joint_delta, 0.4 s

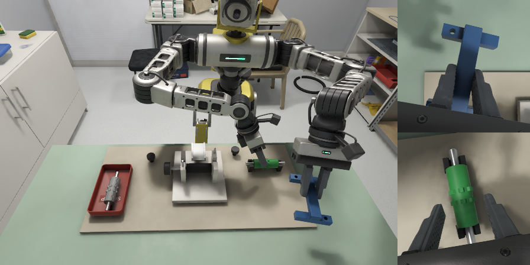R joints 92 17 -93 98 -96 58 -14, 443 87 903, 18 46 -87, 97 7 24, 52. L joints 101 26 -85 67 -101 78 35, 644 146 1030, 49 -6 -87, -13 -99 0, 21. Torso joints 336. Camera 931 -114 1498, -71 -2 -71, -4 100 2

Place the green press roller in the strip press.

R473475483471471478502500 L500501500501500500501479
